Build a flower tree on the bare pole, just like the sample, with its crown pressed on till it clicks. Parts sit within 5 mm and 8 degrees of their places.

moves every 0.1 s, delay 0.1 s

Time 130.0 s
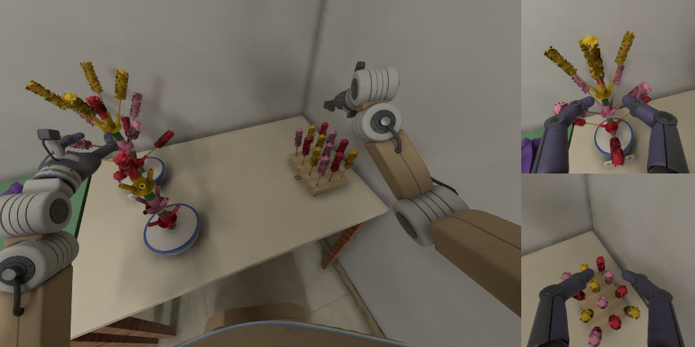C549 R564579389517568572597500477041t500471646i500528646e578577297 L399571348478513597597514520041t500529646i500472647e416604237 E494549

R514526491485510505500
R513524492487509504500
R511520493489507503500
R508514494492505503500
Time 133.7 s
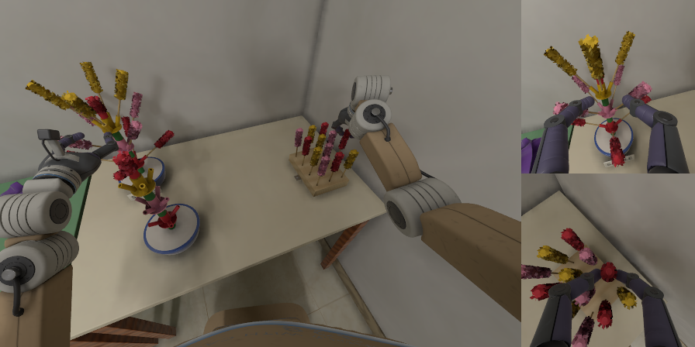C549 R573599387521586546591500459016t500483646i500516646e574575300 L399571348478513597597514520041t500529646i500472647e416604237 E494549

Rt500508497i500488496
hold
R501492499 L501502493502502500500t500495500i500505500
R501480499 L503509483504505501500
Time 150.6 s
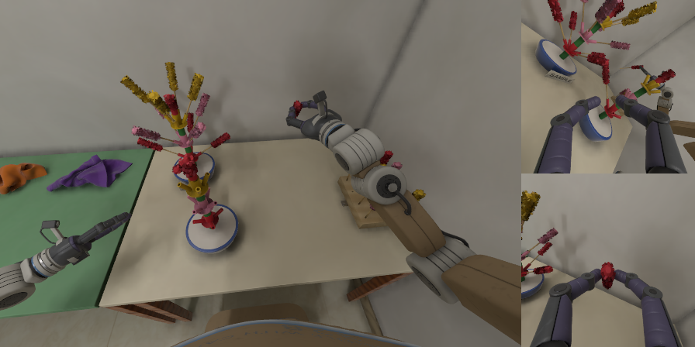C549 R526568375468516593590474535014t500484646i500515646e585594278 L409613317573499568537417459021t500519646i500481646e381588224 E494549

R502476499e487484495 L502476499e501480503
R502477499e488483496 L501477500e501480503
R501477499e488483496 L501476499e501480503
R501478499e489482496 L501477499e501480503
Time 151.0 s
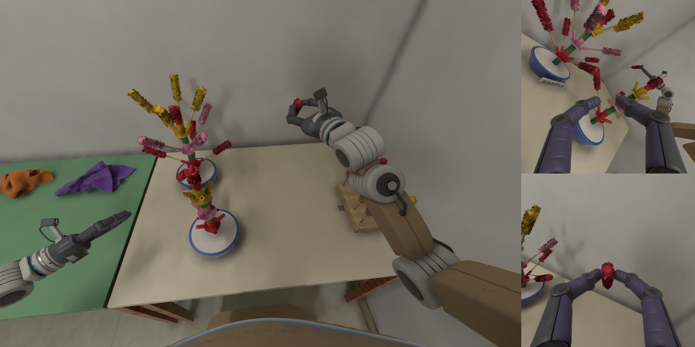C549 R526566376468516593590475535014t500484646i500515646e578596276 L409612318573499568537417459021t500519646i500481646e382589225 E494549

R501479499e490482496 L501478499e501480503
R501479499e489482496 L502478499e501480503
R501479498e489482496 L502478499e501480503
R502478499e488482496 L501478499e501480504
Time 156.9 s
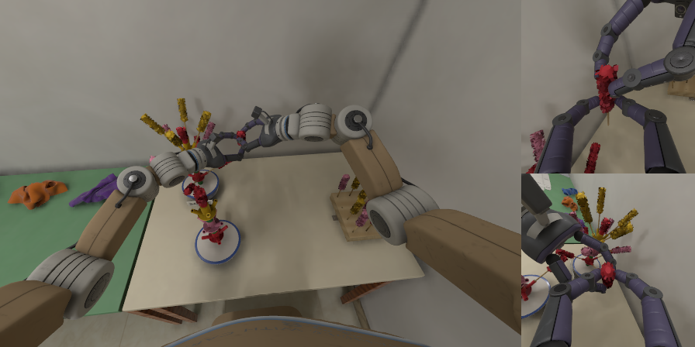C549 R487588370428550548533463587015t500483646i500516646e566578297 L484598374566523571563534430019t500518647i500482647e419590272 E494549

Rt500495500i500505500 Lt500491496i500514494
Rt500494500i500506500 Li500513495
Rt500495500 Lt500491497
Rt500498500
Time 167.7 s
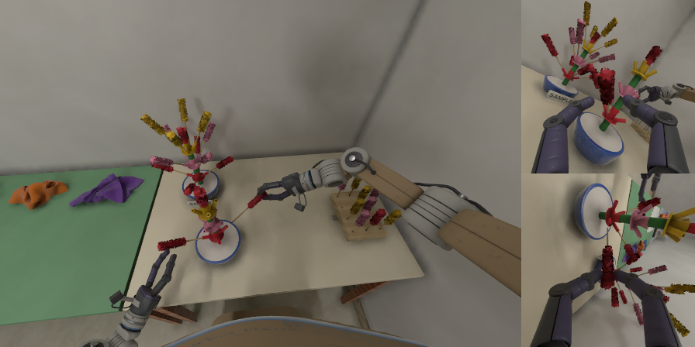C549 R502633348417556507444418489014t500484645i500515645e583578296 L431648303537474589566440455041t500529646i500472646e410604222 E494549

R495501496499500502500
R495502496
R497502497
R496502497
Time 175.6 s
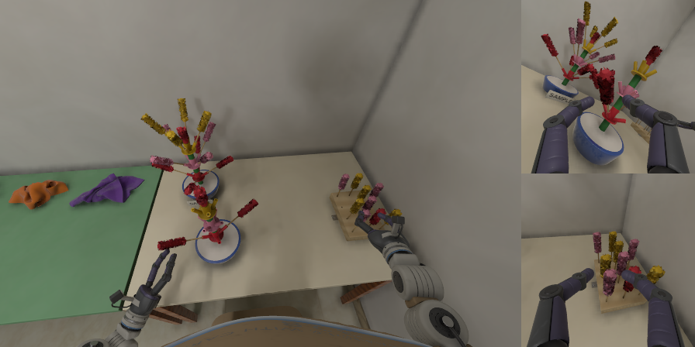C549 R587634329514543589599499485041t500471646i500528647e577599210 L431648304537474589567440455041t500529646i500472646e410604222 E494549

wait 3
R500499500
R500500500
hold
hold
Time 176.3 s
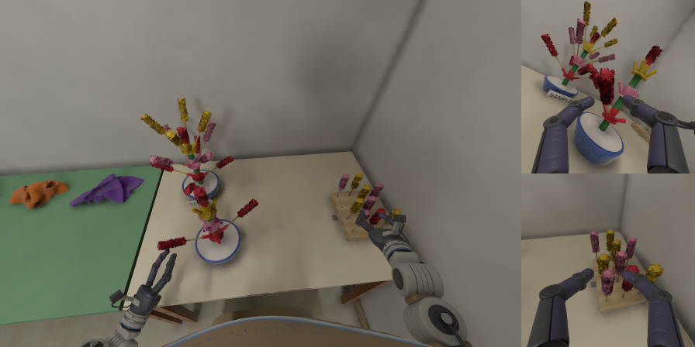C549 R588634330515544589599500484041t500471646i500528647e577599210 L431648304537474589566440455041t500529646i500472646e410604222 E494549

hold
R500506503t500503499i500496499
R501514507t500507498i500491498
R502518509t500502499i500497499
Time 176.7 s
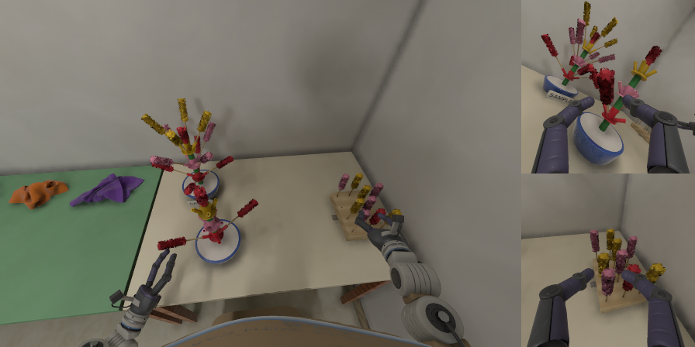C549 R588636331515544589599500484038t500472646i500527646e576600211 L431648304537474589566440455041t500529646i500472646e410604223 E494549

R502519509t500504499i500494499
R502517508t500502501i500498501
R501514506
R501507503t500502501i500498501
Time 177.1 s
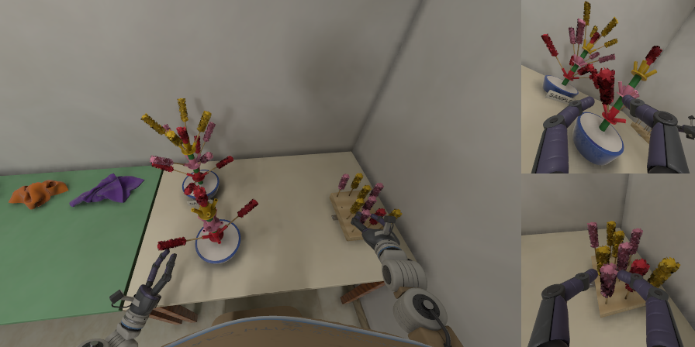C549 R589644334515544589599500484028t500477645i500521646e576602216 L431648304537474589567440455041t500529646i500472646e410604222 E494549

Rt500504501i500496501
R500499499t500504500
Rt500505500i500495500
Rt500502499i500497499
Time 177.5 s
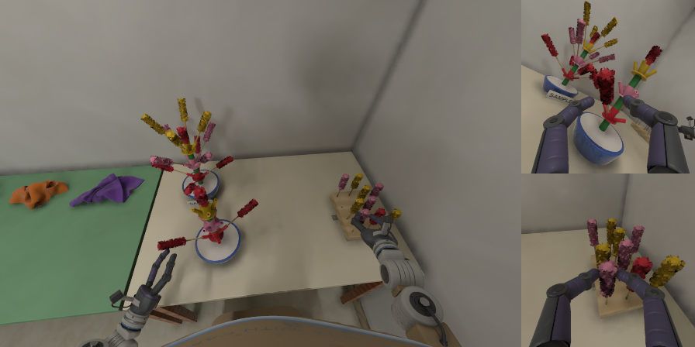C549 R589646335515544589599500484022t500480646i500519647e576602218 L431648304537474589566440455041t500529646i500472646e410604222 E494549

R500497500t500505498i500492497
R500489499t500508497i500487495
R499479499t500509497i500487495
R491473497i500487495
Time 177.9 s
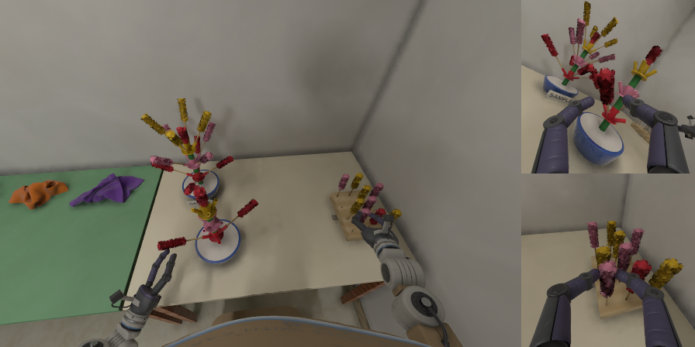C549 R589643335515544589599500484019t500481646i500517646e576602217 L431648304537474589566440455041t500529646i500472646e410604222 E494549

R480471496501498500500
R468476493503493503500
R460482490506488505500t500508497
R458485489509484506500
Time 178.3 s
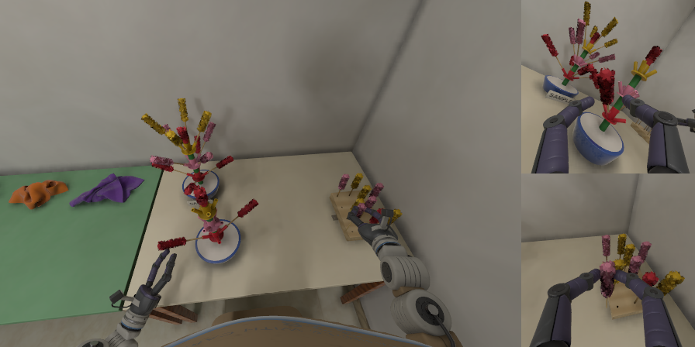C549 R578632333508542591599503490016t500482645i500515646e574601213 L431648304537474589566440455041t500529646i500472646e410604222 E494549

R462485489509484507500
R464485489509483507500
R464485490509483507500
R464485490509483507500
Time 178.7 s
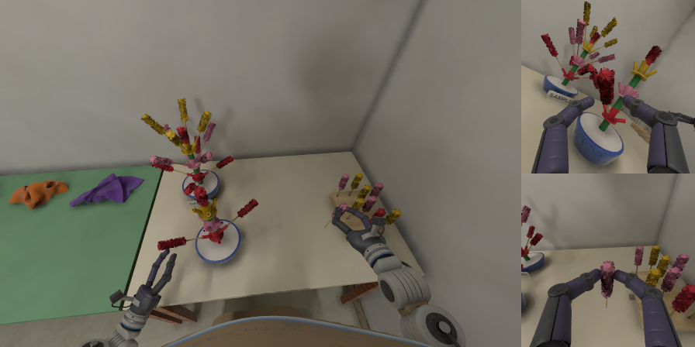C549 R561626329483529594598512514015t500483645i500515645e579598208 L431648304537474589566440455041t500529646i500472646e410604223 E494549

R465485490509484507500
R465485490509483507500
R465485490509483507500
R464485491509483506500
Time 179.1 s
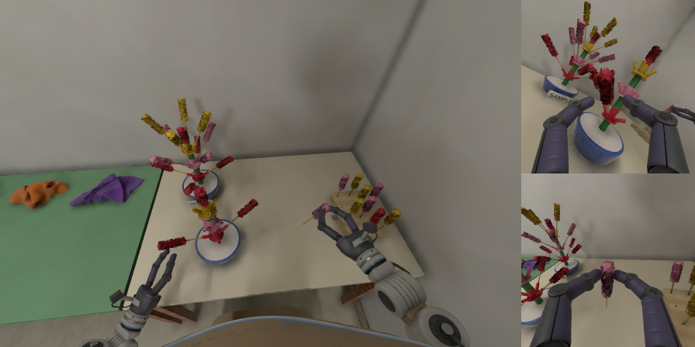C549 R545620325458514590590518539014t500483645i500514645e585597208 L431648304537474589566440455041t500529646i500472646e410604223 E494549

R465485491509484506500
R465484491509484507500
R465485491509483507500
R464485491509483506500
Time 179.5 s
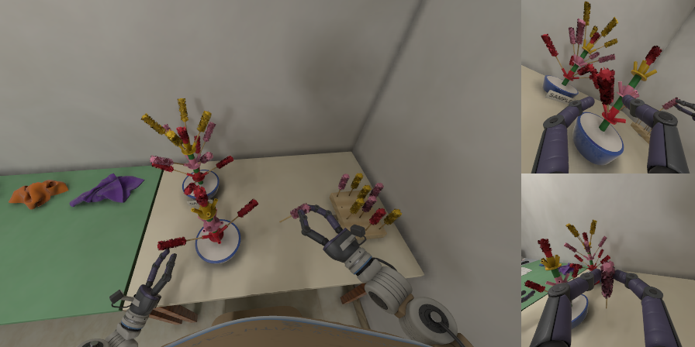C549 R529613321438498578576519561014t500484645i500514645e589598213 L431648304537474589566440455041t500529646i500472646e410604223 E494549

R465485491508484506500
R464485491508484507500
R464486492509484507500
R464488493508484506500
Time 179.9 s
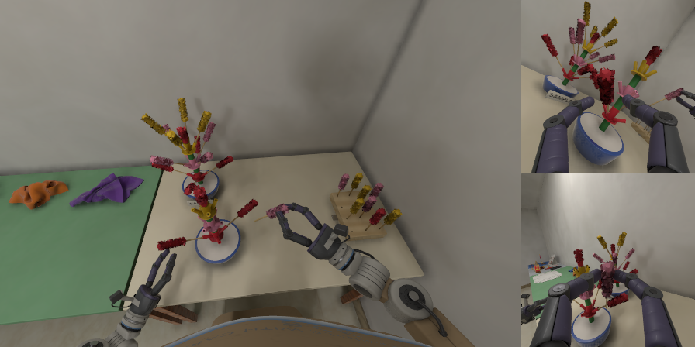C549 R513607317422482560558517580014t500484645i500514645e589601223 L431648304537474589567440455041t500529646i500472646e410604222 E494549

R467492494507486505500
R473498496505490503500
R480504499503495502500
R490503499
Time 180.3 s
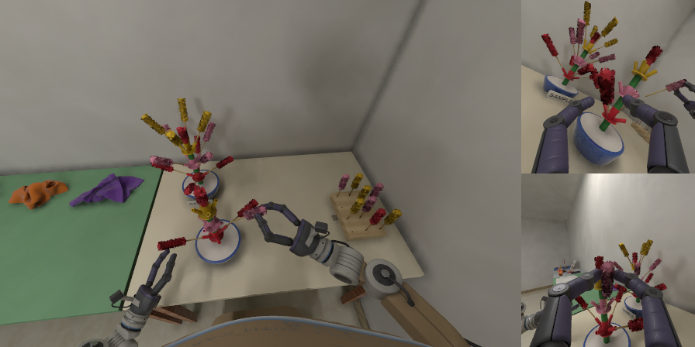C549 R500605315415472544543512590014t500484645i500514645e586604235 L431648304537474589566440455041t500529646i500472646e410604222 E494549

R497500499500499500500
hold
hold
hold
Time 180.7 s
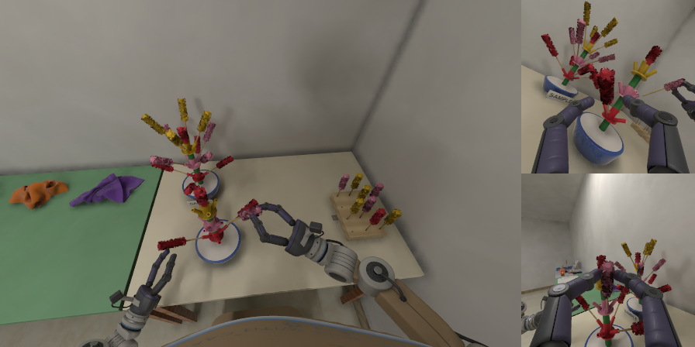C549 R498605315414472543542512590014t500484645i500514645e585605238 L431648303537474589566440455041t500529646i500472646e410604222 E494549

hold
R500503500501500503500
R499506500502500505500
R498505501501500504500
R497503500
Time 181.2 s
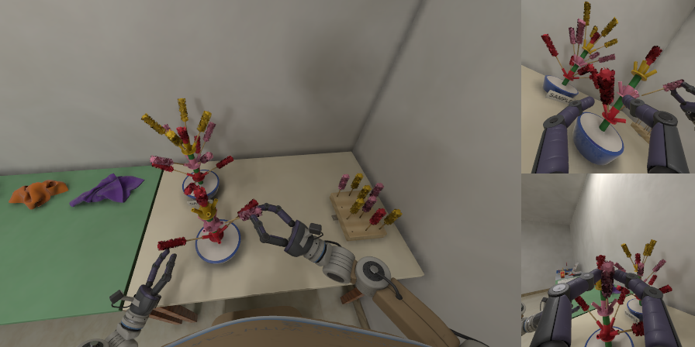C549 R498607316415468543541512590014t500484645i500514645e584605239 L431648304537474589566440455041t500529646i500472646e410604222 E494549

R496503500
R495504500
R495505501
R494506501
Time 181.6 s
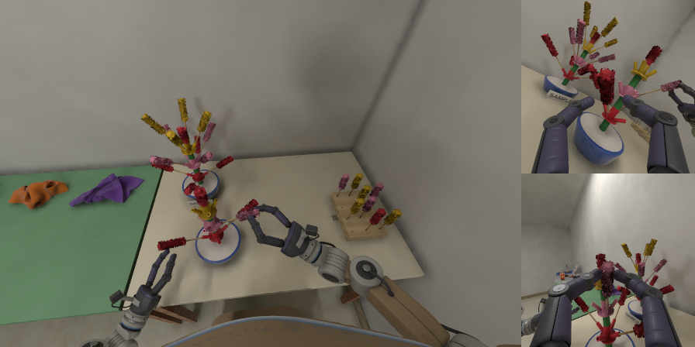C549 R496609316416467543541513590014t500484645i500514645e582605241 L431648303537474589566440455041t500529646i500472646e410604222 E494549

R493507501
R493507501
R494506501
R495505501
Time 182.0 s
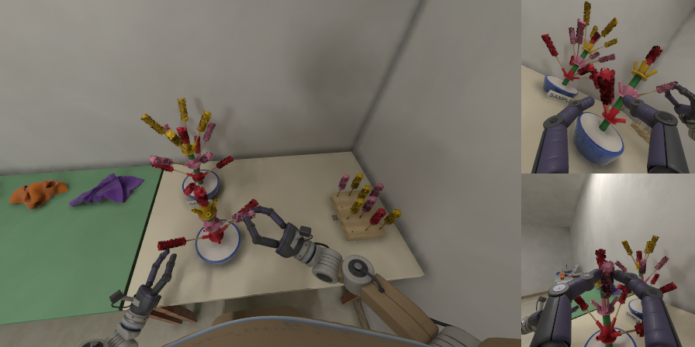C549 R493612317416467543541513590014t500484645i500514645e579606244 L431648303537474589566440455041t500529646i500472646e410604222 E494549

R497504501
R498502500
R499501499
hold
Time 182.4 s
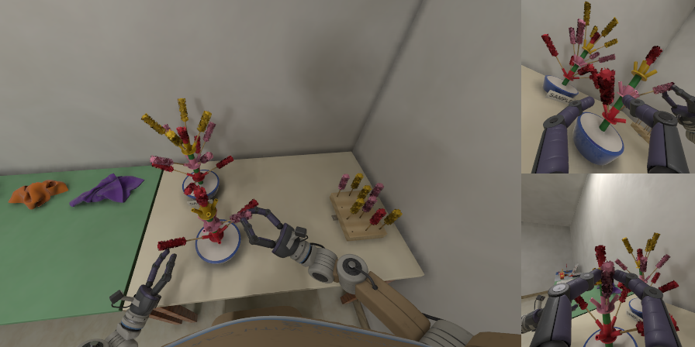C549 R491614318416467543541513590014t500484645i500514645e578606246 L431648303537474589566440455041t500529646i500472646e410604222 E494549

hold
Rt500505498i500493498
Rt500502499i500498499
Rt500499500i500501500
Rt500497500i500503500
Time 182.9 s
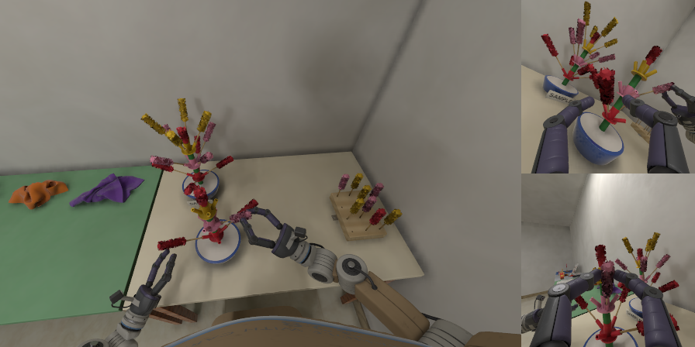C549 R491614318416467543541513590015t500483645i500515645e577606246 L431648303537474589566440455041t500529646i500472646e410604222 E494549

Rt500495500i500505500
Rt500488500i500512500
Rt500490501i500511501
Rt500494501
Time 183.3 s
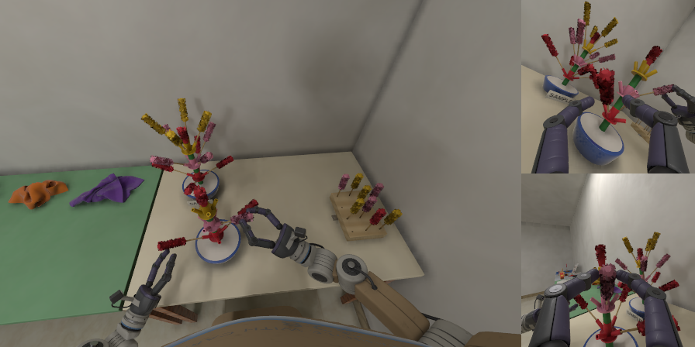C549 R491615318416467543541513590026t500477645i500520646e577606246 L431648303537474589566440455041t500529646i500472646e410604222 E494549

hold
hold
R502499499
R510500495
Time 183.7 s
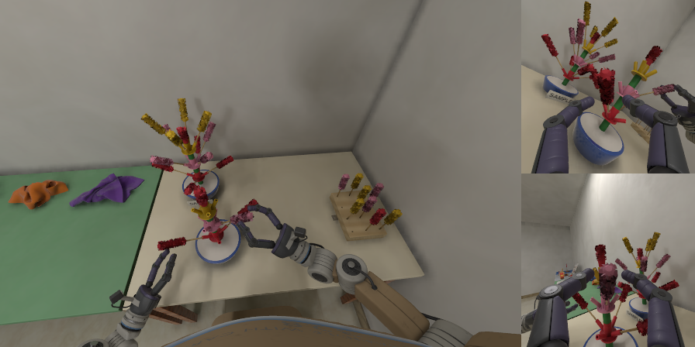C549 R491615318416467543541513590040t500471646i500528646e577606246 L431648303537474589566440455041t500529646i500472646e410604222 E494549

R521502491
R533502490499504499500
R543501492496508497500
R548499497494511495500
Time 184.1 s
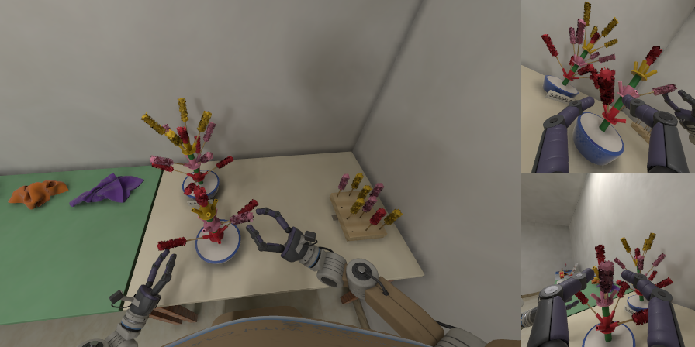C549 R499616315416468545543513589040t500471646i500528646e583605241 L431648303537474589566440455041t500529646i500472646e410604222 E494549

R549498503492514494500e520489461
R547498506491516494500
R546500507491517494500
R546502507491517493500
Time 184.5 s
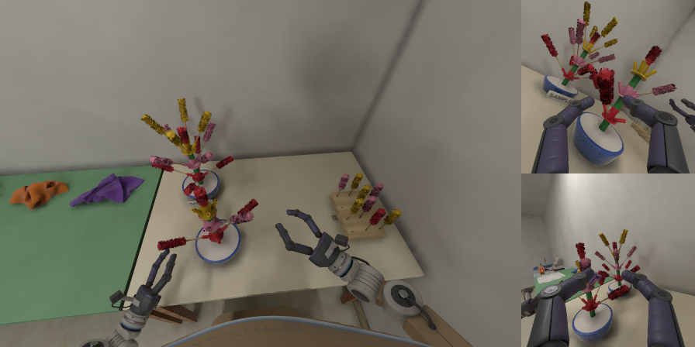C549 R519616316425482563560519578040t500471646i500528646e591601224 L431648304537474589566440455041t500529646i500472646e410604223 E494549

R546504507491517493500
R547506507491517493500
R546507507492516494500
R546508507492516493500
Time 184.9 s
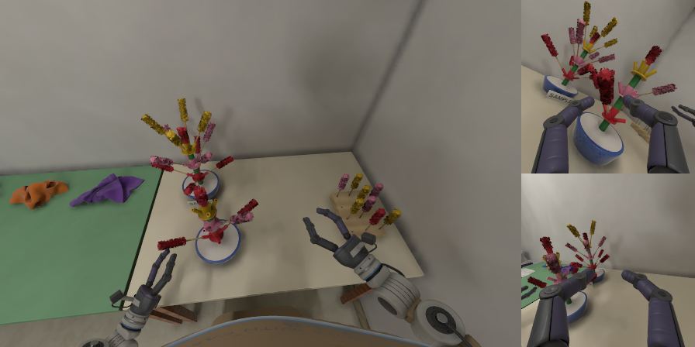C549 R540619320441499581579520558040t500471646i500528646e593596212 L431648304537474589566440455041t500529646i500472646e410604223 E494549

R546509508491517493500
R545510508491517493500
R545511508491517493500
R545510508491516493500
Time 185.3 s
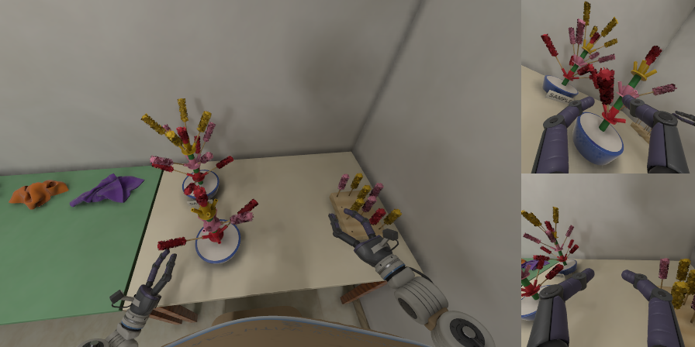C549 R560623324462515591592518535040t500471646i500528646e592593207 L431648304537474589566440455041t500529646i500472646e410604223 E494549

R545510508491516493500
R545511508491517493500
R545511508491517493500
R543511508491516493500
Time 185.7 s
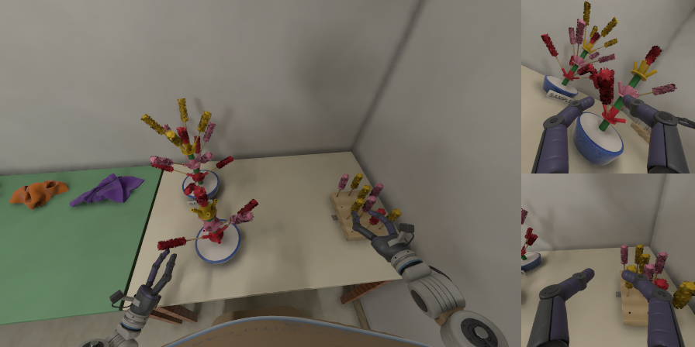C549 R580629327487530594599511510040t500471646i500528646e590594206 L431648304537474589567440455041t500529646i500472646e410604223 E494549

R539510507491514494500
R533508506493512495500
R525506504495510496500
R514502502497506497500
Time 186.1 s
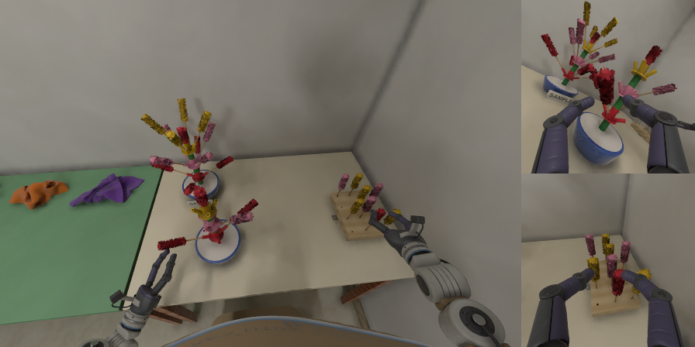C549 R597634330509542591599503489040t500471646i500528646e588597210 L431648304537474589567440455041t500529646i500472646e410604223 E494549

hold
hold
hold
R501506503t500502499i500497499
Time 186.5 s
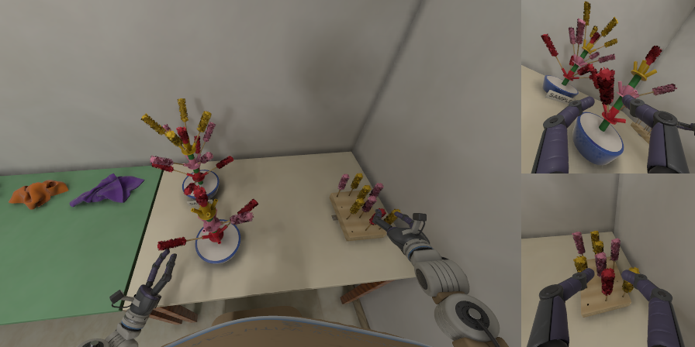C549 R601635331515544589599500484040t500471646i500528646e587598212 L431648304537474589567440455041t500529646i500472646e410604223 E494549

R502514507t500506499i500492498
R502519509t500502500i500497500e502505513
R502519509t500504499i500494499
R502517508t500503501i500498502
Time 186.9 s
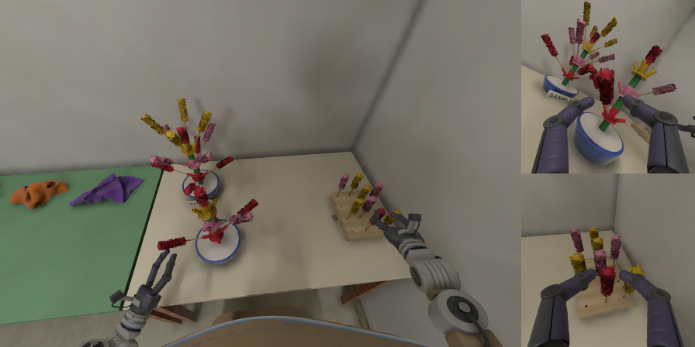C549 R602640333515544589599500484031t500475645i500523645e587599215 L431648304537474589567440455041t500529646i500472646e410604223 E494549

R502513506i500497501
R501507503t500503501i500497501
R500502500500500501500t500505500i500495500
Rt500505500i500495500
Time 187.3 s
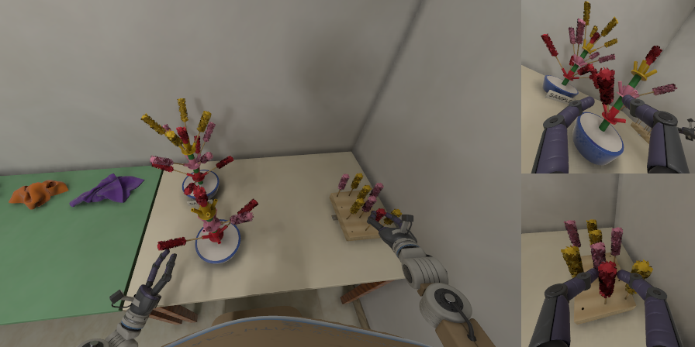C549 R603646336515544589599500484026t500478646i500521647e587601219 L431648304537474589567440455041t500529646i500472646e410604222 E494549

R500498499t500503500i500498500
Rt500503499i500495498
R500497500t500506497i500489496
R500493499t500508496i500486494
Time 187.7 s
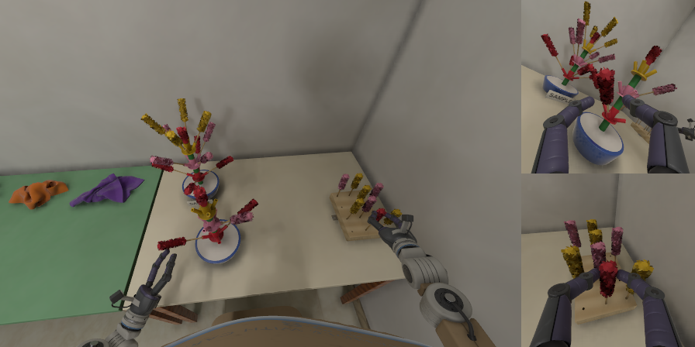C549 R603646336514544589599500484021t500481647i500519647e587601219 L431648304537474589567440455041t500529646i500472646e410604223 E494549

R500487499t500508497i500487495
R500481499t500508497
R500478499i500488496
R500480498
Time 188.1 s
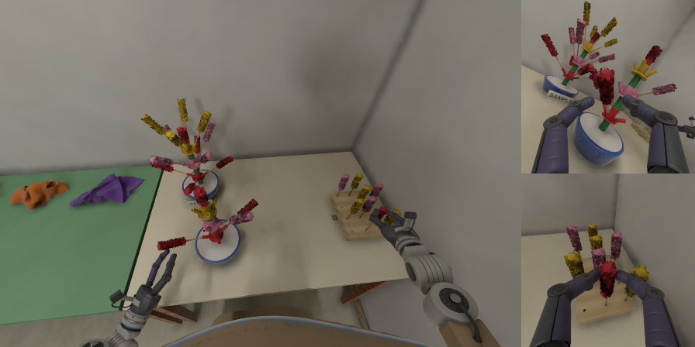C549 R603641336514544589599500484017t500482645i500516646e588600218 L431648304537474589567440455041t500529646i500472646e410604223 E494549

R500483499
R500489499
R500495499
hold
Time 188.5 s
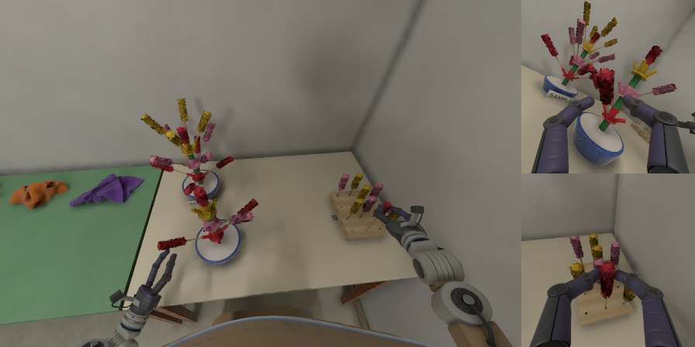C549 R603635336514544589599500484015t500483645i500515645e589599217 L431648304537474589567440455041t500529646i500472646e410604223 E494549

hold
R490499499
R480499497
R472496493502496498500
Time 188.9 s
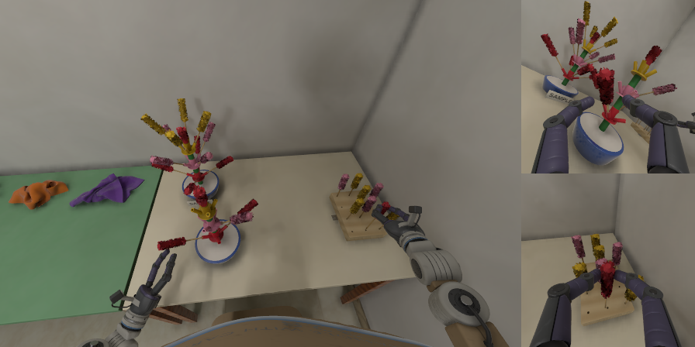C549 R600635336514544589599500484014t500483645i500515645e588600217 L431648304537474589567440455041t500529646i500472646e410604223 E494549

R468494488505490496500
R468493486507486496500
R470493485508484495500
R471492484508484495500
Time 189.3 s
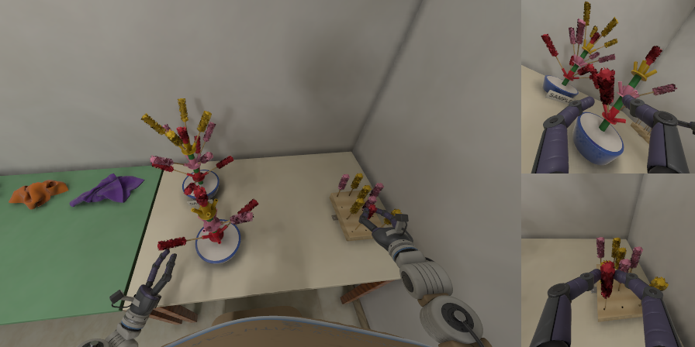C549 R587633332503537593600496499014t500483645i500514645e585598211 L431648304537474589566440455041t500529646i500472646e410604223 E494549

R471491484508483495500
R470491485509483495500
R471492485509484495500
R471493485508484495500
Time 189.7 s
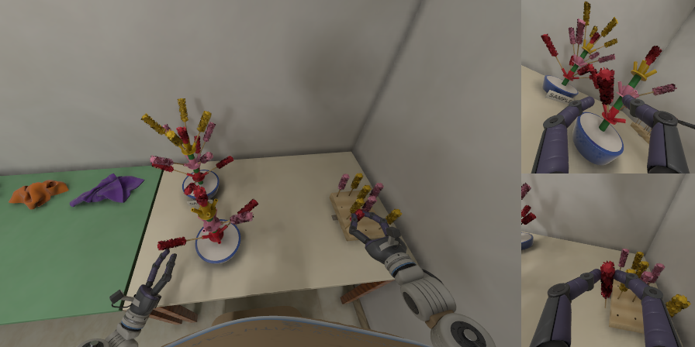C549 R573629325483526595597486521014t500483645i500514645e589594206 L431648304537474589566440455041t500529646i500472646e410604223 E494549

R471492485508483495500e519492499
R471493486508483495500
R471493486508483495500
R471494486508483495500
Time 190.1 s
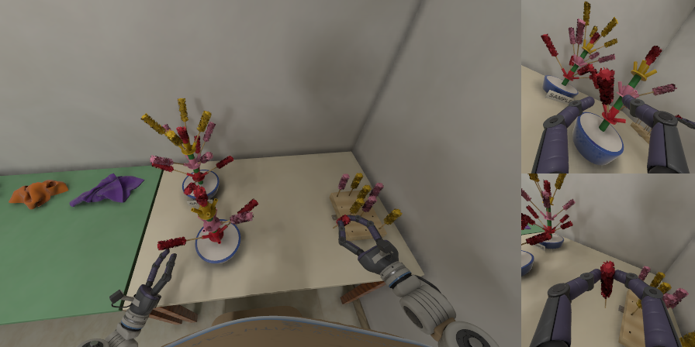C549 R560626319462517591588475542014t500483645i500514645e596591204 L431648304537474589567440455041t500529646i500472646e410604223 E494549

R471494486508484495500
R471495486509484494500
R471496485509483494500
R471497486508483495500
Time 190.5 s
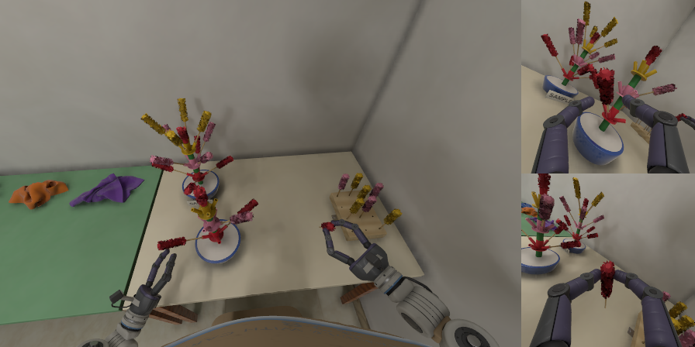C549 R547624313443511581573463557014t500483645i500514645e601589207 L431648304537474589567440455041t500529646i500472646e410604222 E494549

R471498486508483495500
R470499486508483495500
R471499486508483495500
R470499486508483494500
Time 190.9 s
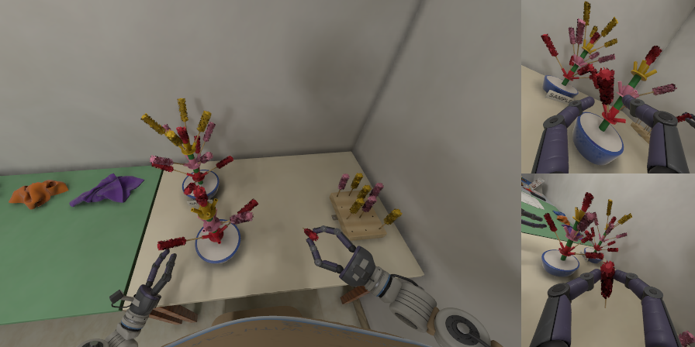C549 R534623307425507566555450567014t500483645i500514645e606590213 L431648304537474589567440455041t500529646i500472646e410604222 E494549

R470501487508483494500
R471502487508483495500
R471502486508483495500
R470503486507484494500
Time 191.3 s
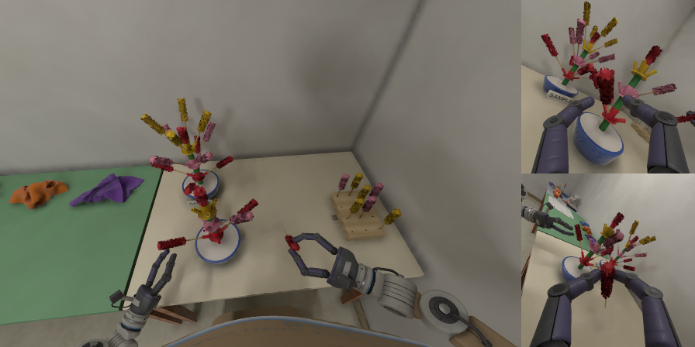C549 R521624301412507547533438571014t500483645i500514645e608592223 L431648304537474589567440455041t500529646i500472646e410604222 E494549

R470503487508484494500
R470504486508483494500
R470504486508483494500
R470504486508483495500
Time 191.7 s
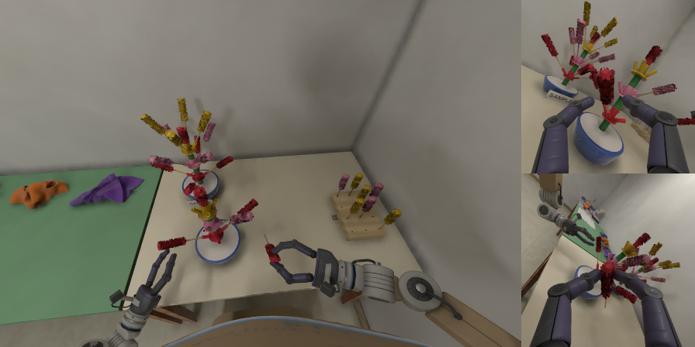C549 R508626295404510526511428569014t500483645i500514645e607595234 L431648304537474589567440455041t500529646i500472646e410604222 E494549

R470504487508484495500
R470504487508484494500
R470505487507484494500
R471506489507484494500
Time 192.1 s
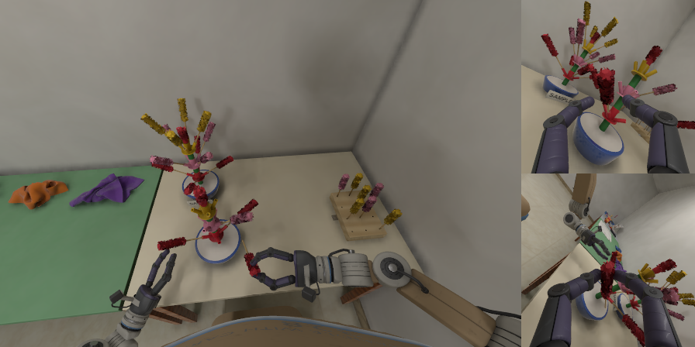C549 R495629289401516504490421560014t500483645i500514645e601599246 L431648304537474589567440455041t500529646i500472646e410604222 E494549

R473506493506486495500
R479507499505490497500
R485508504503495498500
hold
